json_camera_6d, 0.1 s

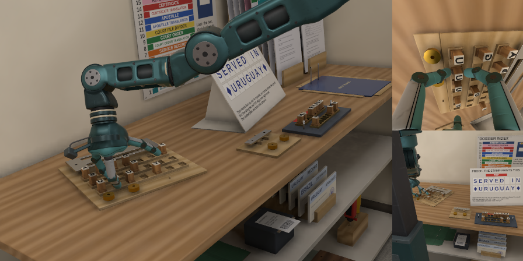R -191 112 1156, 11 81 57, -7 -57 82, 91, tips 0 -24 153, 20 12 152, -99 57 134. Base. Camera 519, -8 -94 -34
{"arm": {"position": [-0.191, 0.112, 1.156], "rotation": [-0.992, 0.127, 0.010, -0.065, -0.571, 0.818], "gripper": 0.091, "thumb": [0.000, -0.024, 0.153], "index": [0.020, 0.012, 0.152], "middle": [-0.099, 0.057, 0.134]}, "base": [0.000, 0.000, 0.000]}

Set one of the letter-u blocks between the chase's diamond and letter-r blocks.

{"arm": {"position": [-0.191, 0.112, 1.156], "rotation": [-0.992, 0.127, 0.010, -0.065, -0.571, 0.818], "gripper": 0.083, "thumb": [0.000, -0.017, 0.152], "index": [0.013, 0.008, 0.149], "middle": [-0.099, 0.057, 0.134]}, "base": [0.000, 0.000, 0.000]}
